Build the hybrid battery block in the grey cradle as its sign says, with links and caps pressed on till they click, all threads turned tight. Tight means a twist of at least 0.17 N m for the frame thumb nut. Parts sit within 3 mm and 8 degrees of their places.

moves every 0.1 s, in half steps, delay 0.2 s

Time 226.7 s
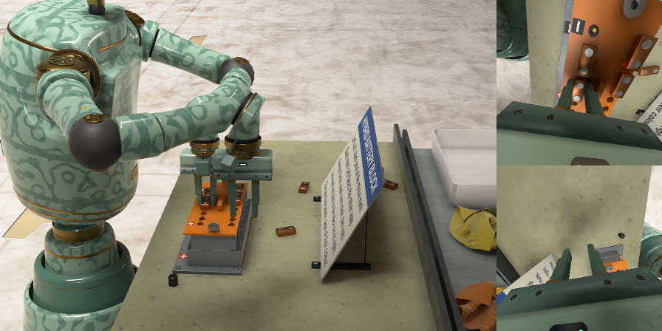C523 R496674592500600500400500508031e436620553 L474702667500600498600500491021e491643737

hold
hold
hold
L499494498
L499490498
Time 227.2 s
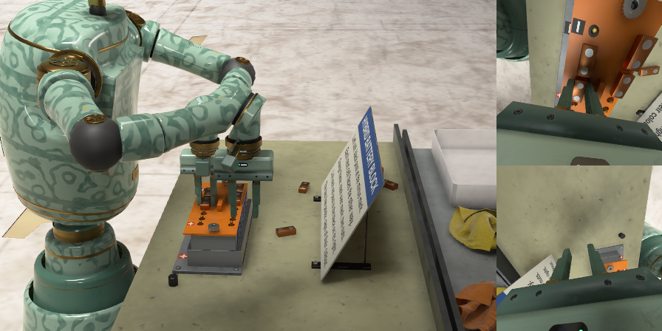C523 R496674592500600500400500508031e436620552 L474702667500600498600500491021e491643737

hold
hold
L498498501500500500500
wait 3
L498498501500500500510
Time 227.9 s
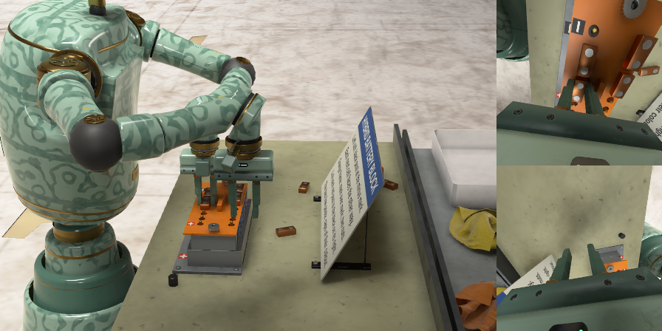C523 R496674592500600500400500508031e436620552 L474702667500600498600500491021e491643737

hold
hold
L500482500
L502462499503500501500
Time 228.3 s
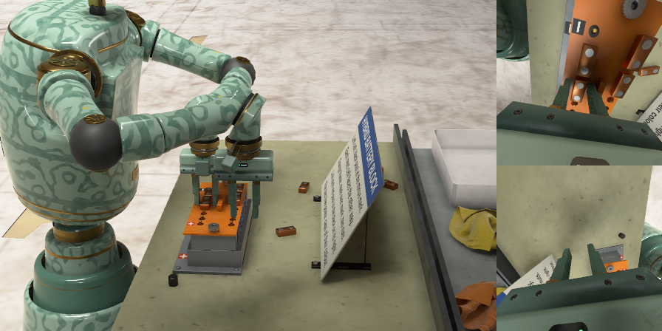C523 R496674592500600500400500508031e436620552 L474702667500600498600500491031e491643737

L502438499
L500424500
L498420501
L498424501e510444497
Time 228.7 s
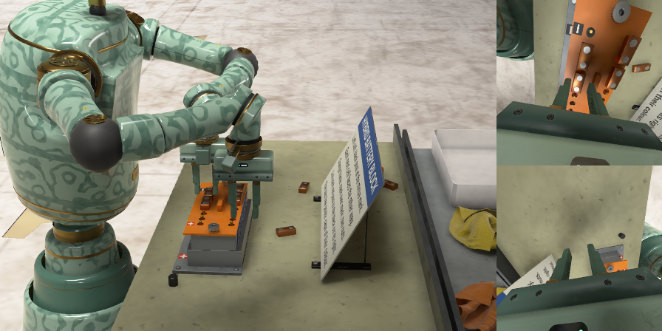C523 R496674592500600500400500508031e436620553 L474690667500600499600500492031e494633736

L500440500
L500458500
L500478500
L500490500
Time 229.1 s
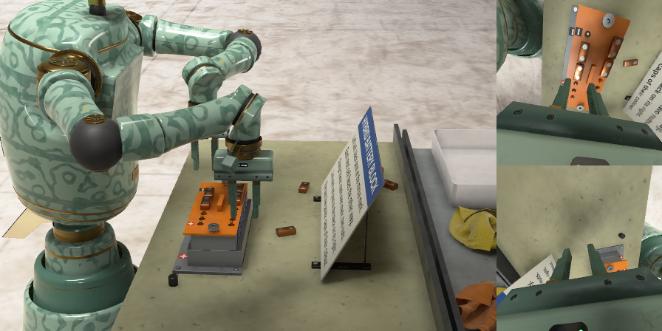C523 R496674592500600500400500508031e436620553 L474677667500600499600500492031e496624735

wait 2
L498500501
hold
B500501497
B498507487
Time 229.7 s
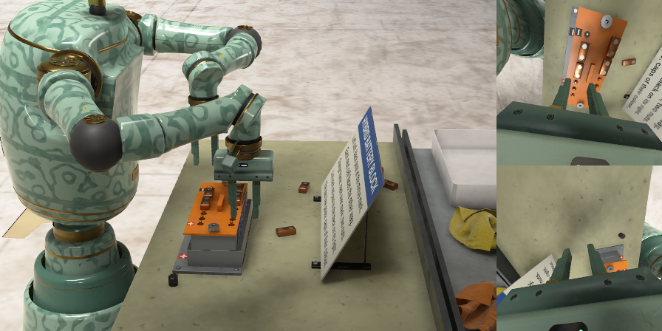C523 R496674592500600500400500508031e436620553 L474676666499600499600500491031e496622735

B496515472
B495524456
B494531442
B493536433
